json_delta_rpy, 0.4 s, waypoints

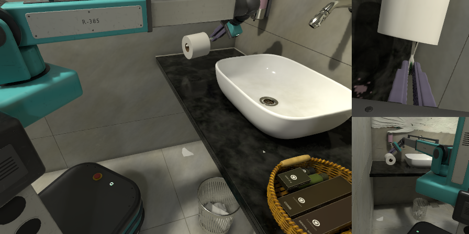R 822 -311 884, 41 65 -64, 29 58 76, 9. Camera -240 -675 1195, 71 39 -59, 48 -88 -1

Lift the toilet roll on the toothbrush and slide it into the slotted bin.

{"arm": {"position": {"x": -85.4, "y": 79.4, "z": -5.3}, "rotation": {"roll": -19.3, "pitch": 11.5, "yaw": -0.1}, "grip": 0.00}}
